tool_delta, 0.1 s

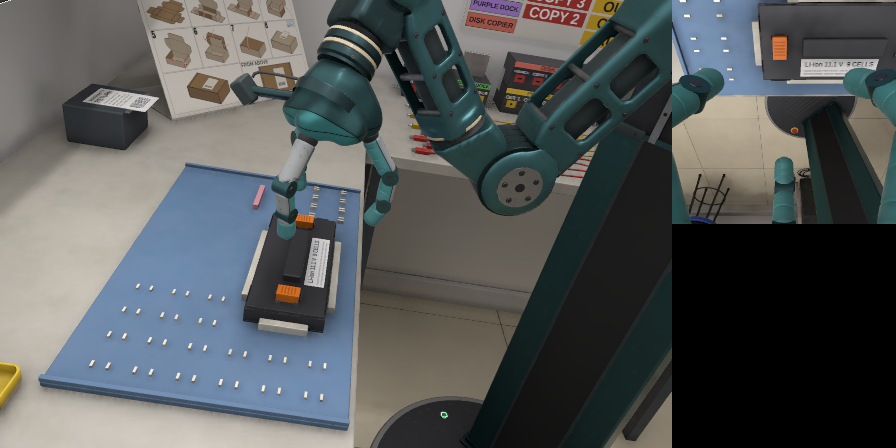R 26 306 512, 0 100 0, 56 0 83, 101, tips 0 -59 152, 50 29 153, -51 29 152. Base. Camera 1296, 8 54 84, 99 -14 0

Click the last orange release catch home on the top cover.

done
